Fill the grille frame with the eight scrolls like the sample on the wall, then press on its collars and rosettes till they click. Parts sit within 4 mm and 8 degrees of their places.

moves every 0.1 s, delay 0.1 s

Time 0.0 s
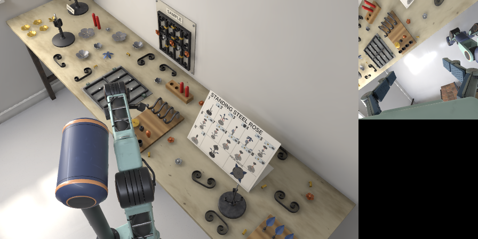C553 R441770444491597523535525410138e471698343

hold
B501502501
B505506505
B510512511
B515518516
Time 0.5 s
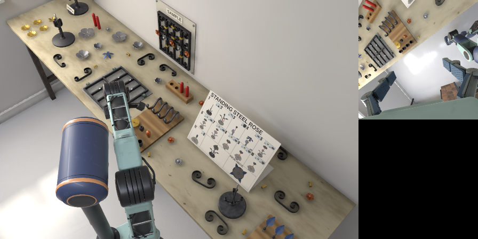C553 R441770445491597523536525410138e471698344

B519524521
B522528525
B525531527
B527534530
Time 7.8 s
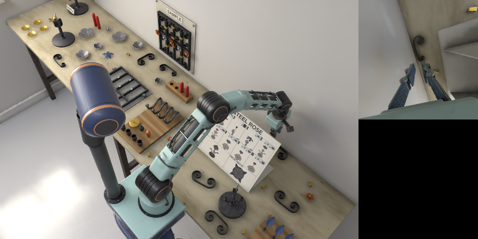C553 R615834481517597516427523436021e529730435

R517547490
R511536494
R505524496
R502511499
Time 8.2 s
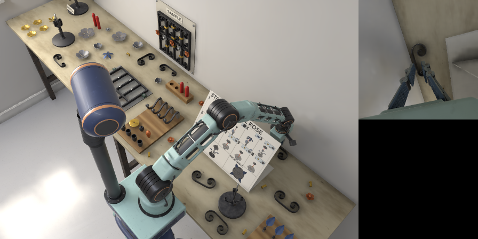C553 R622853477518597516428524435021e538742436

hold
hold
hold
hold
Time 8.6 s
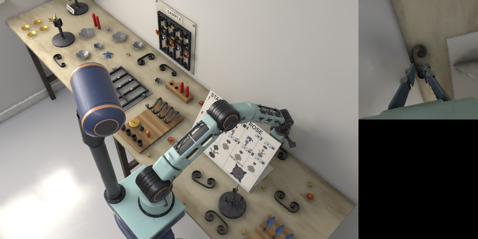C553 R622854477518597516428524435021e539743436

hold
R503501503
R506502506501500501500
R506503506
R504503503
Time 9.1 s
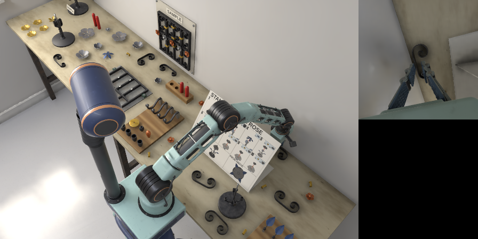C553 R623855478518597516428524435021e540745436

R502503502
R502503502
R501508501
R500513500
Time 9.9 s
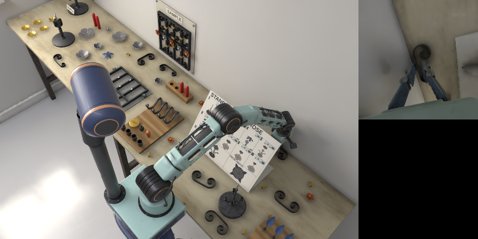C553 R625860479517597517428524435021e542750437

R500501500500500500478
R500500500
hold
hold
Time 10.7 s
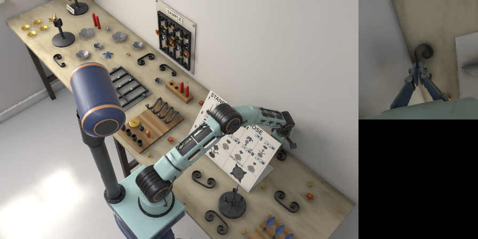C553 R625860479517597516428524435002e542750437

R499489500
R497476502
R492460505500499500500
R486452509499497500500
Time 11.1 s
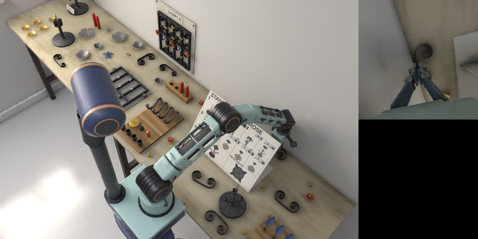C553 R624854480517597517428524435002e539744437

R479447513499496501500
R473447517499495501500
R469448520499493501500
R467450521499492501500
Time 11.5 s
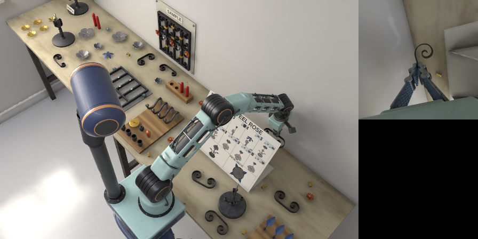C553 R614831486516597517433523430002e528731436

R468452522499491502500
R468453523499491502500
R466452524499489501500
R464454523498488501500
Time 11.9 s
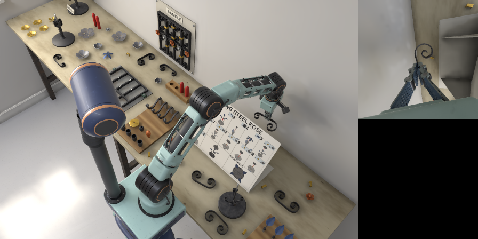C553 R599810496512598518442521421002e519722435

R462456523498487502500
R458459522498486502500
R453466518498485501500
R447471515498484501500
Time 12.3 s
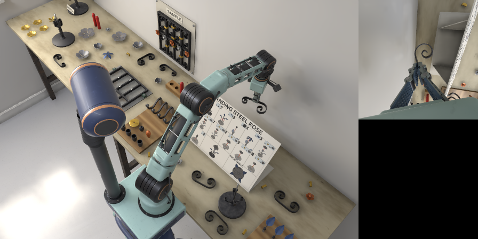C553 R585794504508598517456518412002e513719435

R442479513497483501500
R440485511497482501500
R438491508497483501500
R438497505497483502500
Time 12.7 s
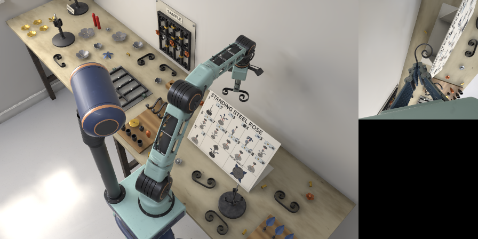C553 R557783510503599514483514402002e499711431

R439502505497483501500
R438507505497483501500
R439511505497483500500
R440514504497484500500
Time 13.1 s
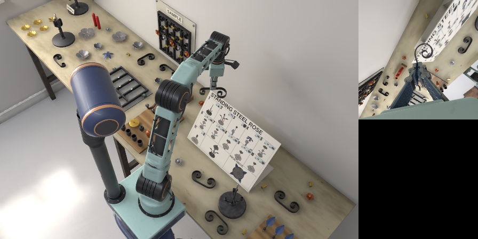C553 R530785513499599510508510401002e490707427

R441517505497485500500
R442520506498485500500
R443523506498485500500
R443525507498485500500
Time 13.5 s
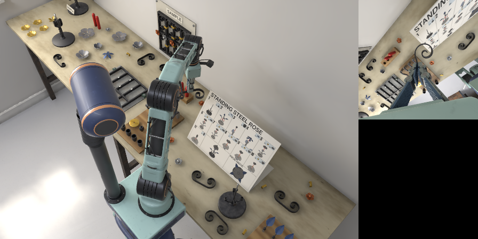C553 R504793515499600506531506405002e484706428

R444527508498486500500
R445529508498487500500
R445529509499488500500
R446530509499489499500
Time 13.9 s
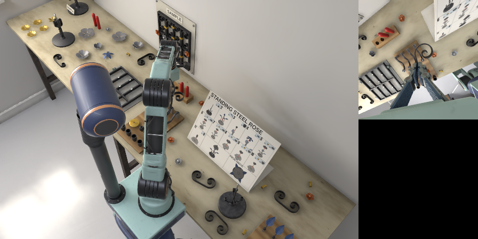C553 R483804518498600503548503412002e480708433

R447530509499491499500
R446530509499491500500
R447529509500493500500
R447529509500494500500
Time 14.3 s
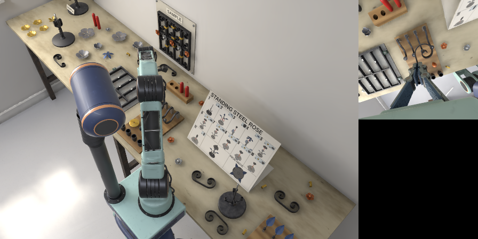C553 R459817522500600500561500421002e473714442

R447530509500495500500
R450529509500497500500
R460523507500498500500
R472516505
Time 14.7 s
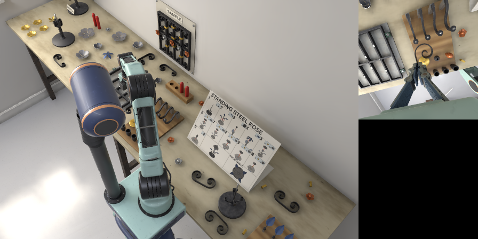C553 R437830526500600499566499425002e463723452

R486508502
hold
hold
R500499500
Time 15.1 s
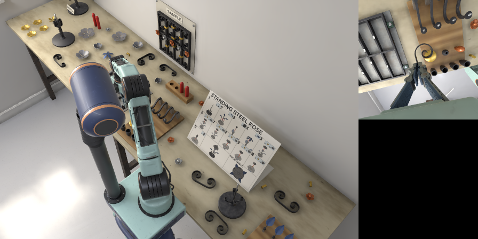C553 R429835528500600500567500426002e459727455

hold
B500503500
B500509500
B499517500
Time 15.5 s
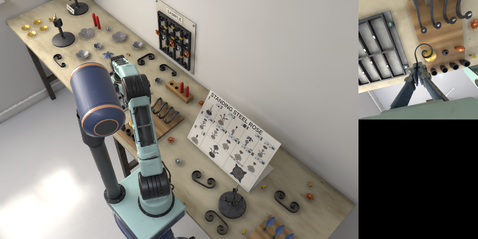C553 R429835528500600500567500426002e459727455

B499524500
B500528500
B500531500
B499533500
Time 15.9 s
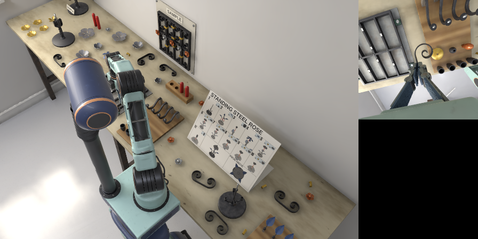C553 R421835536500600500567500426002e450727465

B499534500
B500534500
B500531500
B500528500
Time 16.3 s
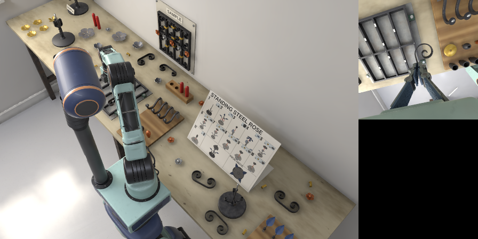C553 R411835547500600500567500426002e441727475

B499523500
B499517500
B500509500
hold
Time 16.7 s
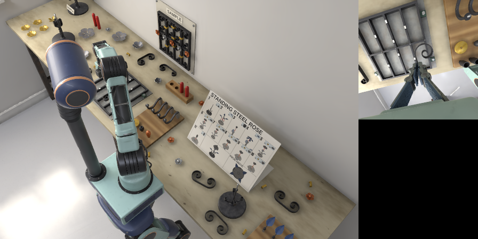C553 R405835553500600499567499426002e436727480

hold
hold
hold
hold
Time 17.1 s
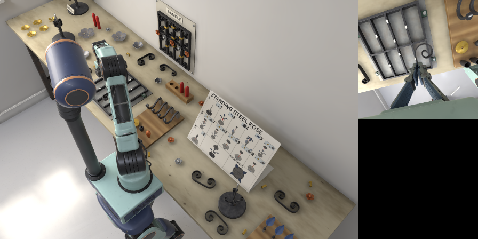C553 R405835553500600500567500426002e436727481

R500507500
R500515500
R500523501
R500526501
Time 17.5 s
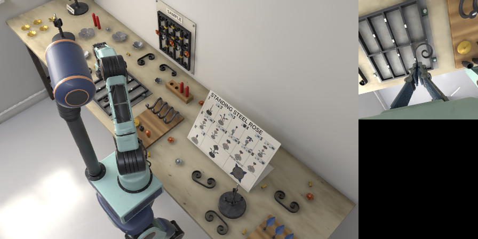C553 R405840554500600499567499426002e435729483

R500524500
R500517500
R500508500
hold
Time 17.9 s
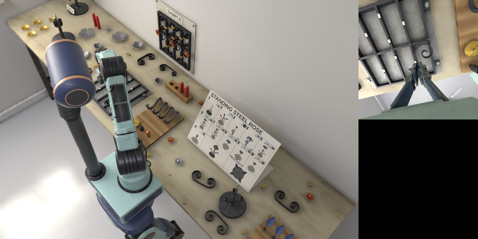C553 R405848554500600500567500426002e434732485

hold
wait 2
R500509501
R499517502501500501500
R499517502
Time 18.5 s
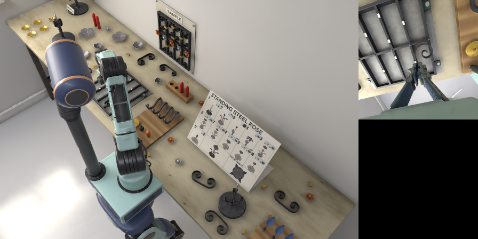C553 R405849554500600500567500426002e434733486

R499510501
R500505500
R500504500
R500503500
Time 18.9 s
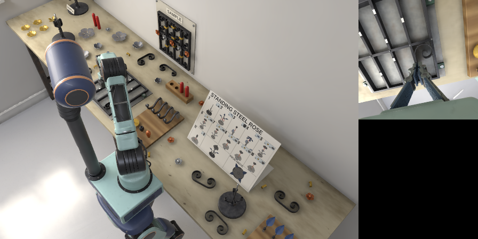C553 R405855554499600501567501426002e434736488

R500503500
R500503500
hold
R500500500
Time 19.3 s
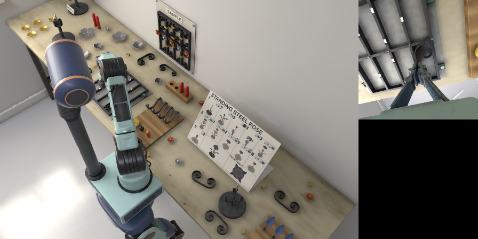C553 R405857555499600500567501426002e433736488

hold
hold
R500500500500500500510
R500500500500500500508
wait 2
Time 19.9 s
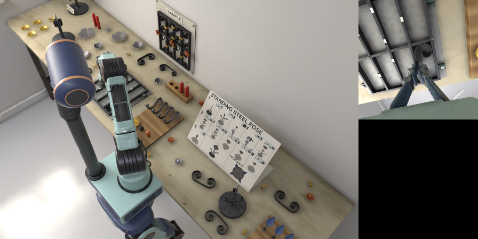C553 R405857555499600501567501426014e433736488

hold
hold
R503490497500500500506
R508480493500501500508
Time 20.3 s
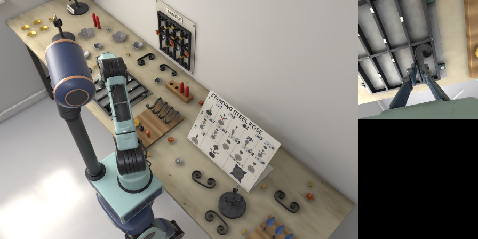C553 R405855554499600500567501426014e434735487

R521474482500503500500
R534474470500505500500
R543477462500507500500
R545482459499508500500
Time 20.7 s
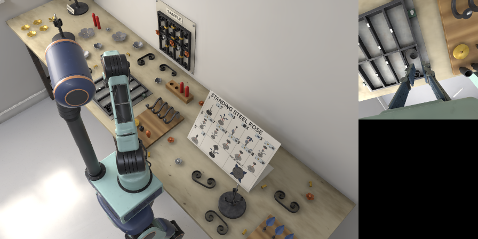C553 R418844542499600502562502421022e441721476

R546486458499509500500
R547488457499511500500
R549490456499512499500
R548491457499513499500
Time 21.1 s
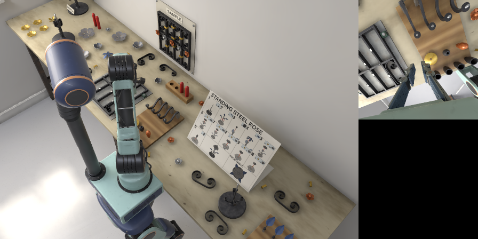C553 R436840526499600502550502414022e448711464

R547493457499513500500
R548494457498514500500
R548495456498515499500
R548495456499516499500
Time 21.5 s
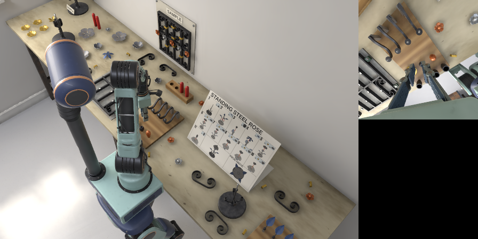C553 R457837507499600501532502405022e454703448

R548496456499516499500
R548496455499516499500
R548497455499516499500
R547497456499516500500
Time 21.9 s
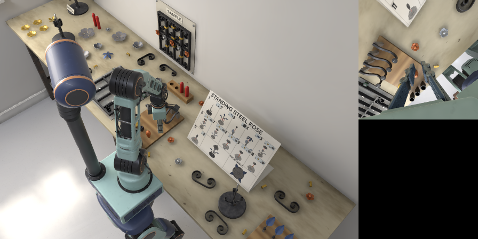C553 R480835485500600502505502400022e457699431

R547498455499516500500
R545499454498516499500
R544499453498517499500
R544500451499517499500
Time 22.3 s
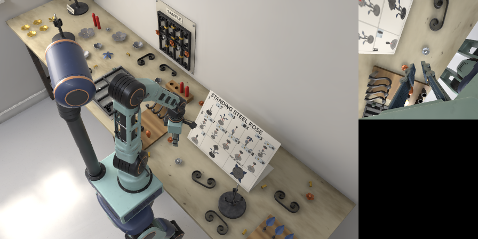C553 R499834465499600501481501402022e459698424

R541501449499516499500
R537502447498516499500
R533505443498516499500
R528507441498516499500
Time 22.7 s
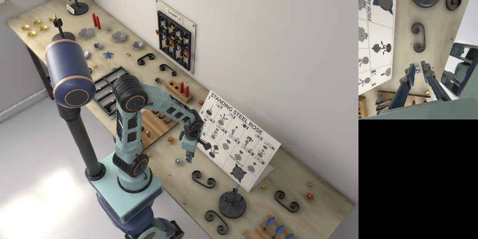C553 R513835445499600501460501408022e461698422

R523508438498515499500
R520510438499514499500
R519512438499513499500
R522514439498513499500
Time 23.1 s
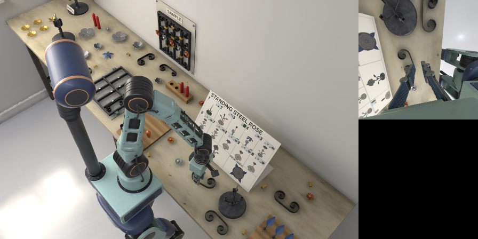C553 R523839415500600502439501421022e471700422

R526515443498512500500
R531517446498511500500
R534521455499509500500
R533524465499507499500
